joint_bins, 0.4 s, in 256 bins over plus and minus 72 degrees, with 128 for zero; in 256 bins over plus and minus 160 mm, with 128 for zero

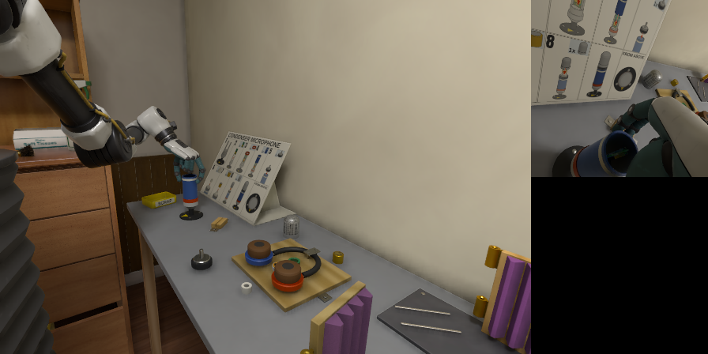R joints 39 14 56 -26 -105 102, 494 -459 138, 0 0 -100, -44 -90 0, 52, tips 15 13 124, 24 80 126, 6 81 126, -10 42 57, -22 41 51. Torso joints 442. Base. Camera -488 -397 402, 91 -32 -26, -32 -95 2

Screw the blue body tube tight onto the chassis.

101 138 170 148 156 64 141 128 128 128 128 127 128 128 127 128 128 128 134 128 127 133 128 128 128 128
